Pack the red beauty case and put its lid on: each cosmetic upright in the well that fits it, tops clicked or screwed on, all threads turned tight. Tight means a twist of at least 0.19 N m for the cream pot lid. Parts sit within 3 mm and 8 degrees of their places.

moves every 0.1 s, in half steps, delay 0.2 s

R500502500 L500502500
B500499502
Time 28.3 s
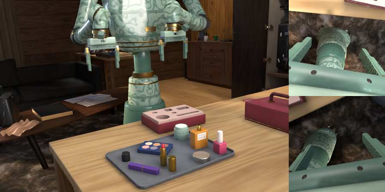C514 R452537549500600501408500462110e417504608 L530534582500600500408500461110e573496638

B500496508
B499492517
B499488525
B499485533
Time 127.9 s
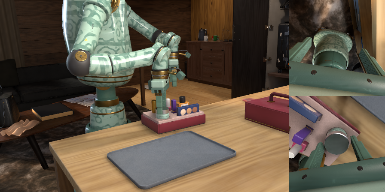C514 R509577514500600500483500402061e441523489 L530569608500600500503500400110e516513679

R500502500500398500500e512476474
R500502500500396500500
R500502500500396500500e513476475
R500502500500396500500
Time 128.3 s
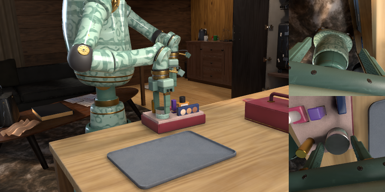C514 R509577514499600500558500418061e444519483 L530569608500600500503500400110e516513679

R500502500499398499500e513476478
R500502500497398500500
R499504501499396501500e514476480
R499504499500396500500
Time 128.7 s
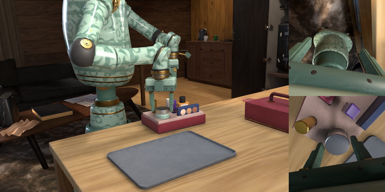C514 R509577514500600500599500483061e447514479 L531569608500600500503500400110e516513679

R499502499500422500500
R500502500500462500500
hold
hold
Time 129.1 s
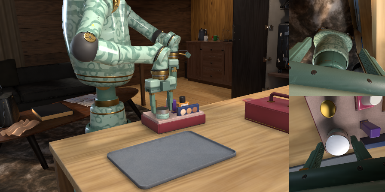C514 R509577514500600499588501547061e450510475 L531569608500600500503500400110e516513679

hold
R500502500500500500460
R500502500500500500460
R500502500500500500460
R500502500500500500490
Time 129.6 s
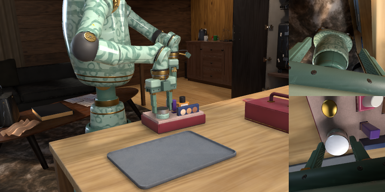C514 R509577514500600500588500548051e450510475 L531569608500600500503500400110e516513679

R500504500500510500490e496502501
R500506500500524500490e494506505
R497508500500546500500
R497508500500572500500e490512509
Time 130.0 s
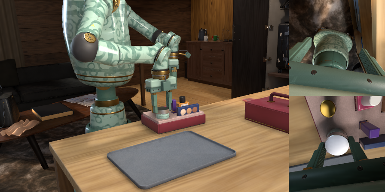C514 R509577514500600500590500543051e450510475 L531569608500600500503500400110e516513679

R497508500500590500500e488518513
R497508500501596499500e486518515
R499508501501594499500e488516516
R499508501503594500500e489518518
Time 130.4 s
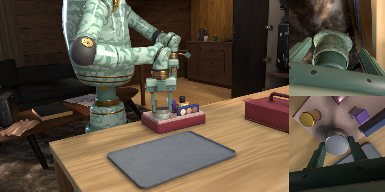C514 R509577514500600499599500489051e448513478 L531569608500600500503500400110e516513679

R497508500503594500500e486518518
R497508500501594499500e486518518
R496506501500594500500e487516519
R496506501503594500500
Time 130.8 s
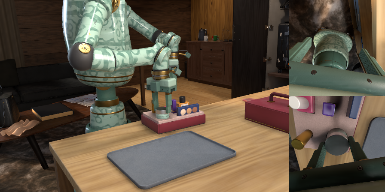C514 R509577514500600500568500427051e445518482 L531569608500600500503500400110e516513679

R497506503503596500500
R497506503503596500500e490520522
R497506503499582501500
R498504504490556504500
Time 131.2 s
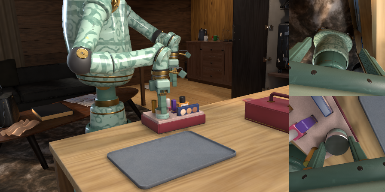C514 R509577514500600500503500400051e443521486 L531569608500600500503500400110e516513679

R500502506486540505500
R498502504488536505500e522512510
R499504501490536506500
R499504501491534505500
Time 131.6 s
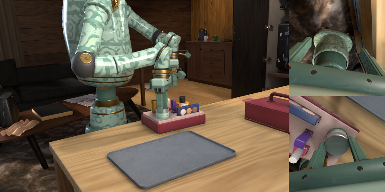C514 R509577515497600492463491408051e445525490 L531569608500600500503500400110e516513679

R497504500493534504500
R499506499494534505500
R499506499497534505500e517502501
R497506497497536503500
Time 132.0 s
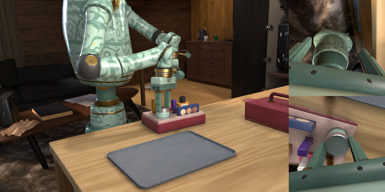C514 R510576515491599488441485420051e449527491 L531569608500600500503500400110e516513679

R497506497497536503500
R497506497497536505500
R497506497497536505500
R496506496496538504500e512496492
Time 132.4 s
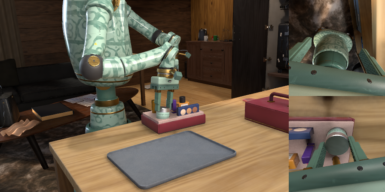C514 R510576515487599490423484438051e451528492 L531569608500600500503500400110e516513679

R495506497497536503500
R497506497500538503500
R499506496497530503500
hold
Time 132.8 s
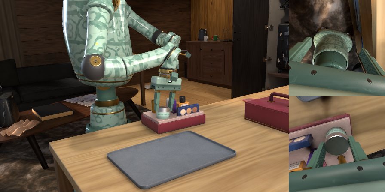C514 R510576515483598494410482459052e452528492 L531569608500600500503500400110e516513679

R497504497
R497504497499502501500
hold
R497506497503502497500
R496508496512502489500e461508516
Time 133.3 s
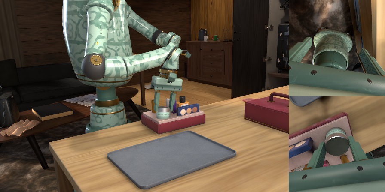C514 R510576515482598495407481468051e453527491 L531569608500600500503500400110e516513679

R495510494518502481500
R496510493518502478500
R498508494512500484500
R500506497506500492500
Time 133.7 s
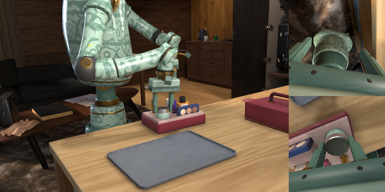C514 R509577514492600506405494469051e445529495 L530569608500600500503500400110e516513679

hold
hold
R500506500501500499510
hold
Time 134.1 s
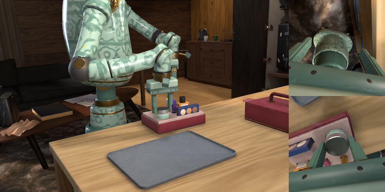C514 R509577514496599510405500469051e440530497 L530569608500600500503500400110e516513679

hold
hold
R500500500496500498500
R500498503489500496500
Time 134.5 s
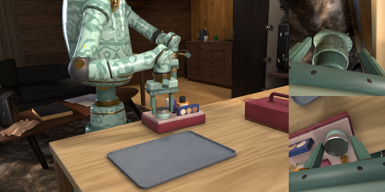C514 R509578514497599511405500469061e440530498 L531569608500600500503500400110e516513679

R498498504482494495500
R498500504486462493500
R499502501495430497500e503486479
R500502500499416501500
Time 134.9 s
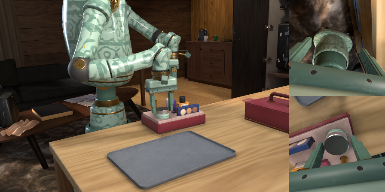C514 R509577514500600501407500463061e439530498 L531569608500600500503500400110e516513679

R500502500500414500500
R500502500500414500500e507480472
R499502501500420500500
R500502500500450500500
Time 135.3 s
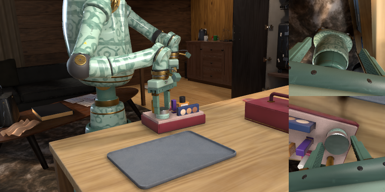C514 R509577514500600500447500415061e440526493 L531569608500600500503500400110e516513679

hold
R499504501500498500500
hold
R500502500500500500460
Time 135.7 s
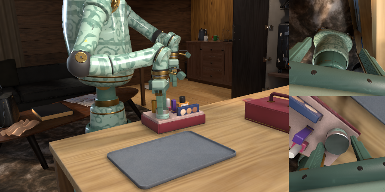C514 R509577514500600500475500403061e441524490 L531569608500600500503500400110e516513679

R499502499500500500460
R499504499500502500460
R499504501500502500490
R500504500500500500490
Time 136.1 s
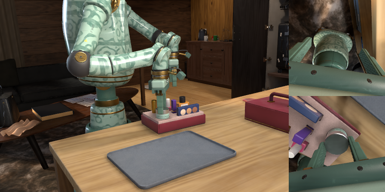C514 R509577514500600501475500403050e441524490 L531569608500600500503500400110e516513679

R500506500500500500490
R500506500499502501500
R500504503493514504500
R501504504486528505500e522512507
R503504503486534505500
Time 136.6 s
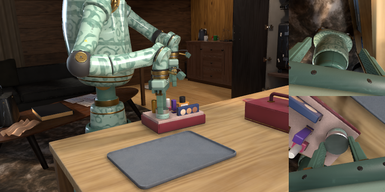C514 R509577514499600500473499404050e441524490 L530569608500600500503500400110e516513679

R501504501488534505500
R501504499490536506500
R501506499491536505500
R500506497493534504500
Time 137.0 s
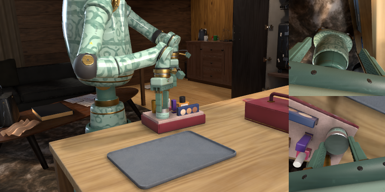C514 R509576515494599491451489414050e446527492 L530569608500600500503500400110e516513679

R499506496496534504500e513504502
R499506496497536503500
R499506496496538504500
R500506494496538504500
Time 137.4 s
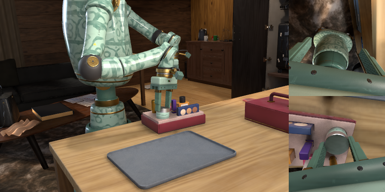C514 R509576515488599489432484429050e450528493 L531569608500600500503500400110e516513679

R499506496497536503500
R499506496499536501500
R499506496497534503500
R499506496497534503500e514480474
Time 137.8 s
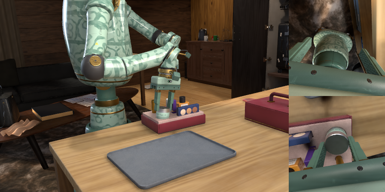C514 R510576515484598492415482450050e452528492 L531569608500600500503500400110e516513679

R498506494497536503500
R498506494499526501500
R499506496499512501500
hold
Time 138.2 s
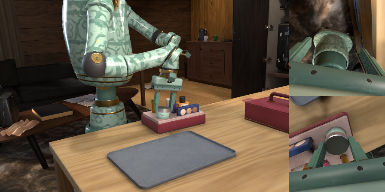C514 R510576515482598495407481469051e454526489 L531569608500600500503500400110e516513679

hold
R496508496506504492500
R495510494512504484500
R493510493516502478500
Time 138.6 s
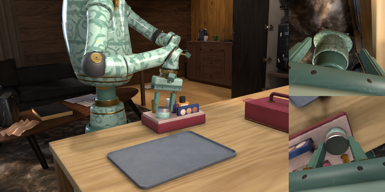C514 R510576515482598497406482471051e454526489 L531569608500600500503500400110e516513679

R496510493514502480500
R498508494508500488500
hold
R500506497499500499500
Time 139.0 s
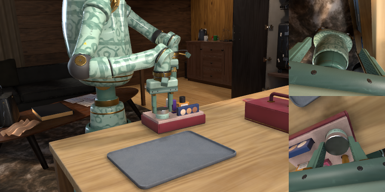C514 R509577514497600509404500472051e441527493 L530569608500600500503500400110e516513679

hold
R501506499499500499511
hold
R500504500
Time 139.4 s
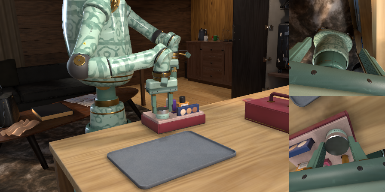C514 R509577514497600508404500472053e440527494 L530569608500600500503500400110e516513679

hold
R500502500499500499500
R499498501492500497500
R498496504486492496500
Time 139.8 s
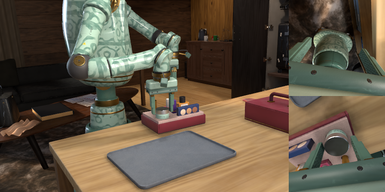C514 R509578514498600508404500472062e440527494 L531569608500600500503500400110e516513679

R498498504489454496500e505492488
R500500503496414498500
R500502500497398500500e511476467
R499502499500394500500
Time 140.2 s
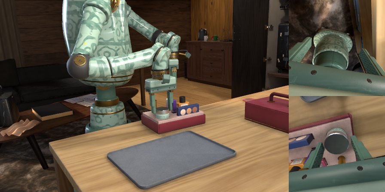C514 R509577514500600501414500449062e440527493 L531569608500600500503500400110e516513679

R499502499500394500500e512476468
R500504500499394501500
R500504500499392501500e515476471
R500502500500394500500
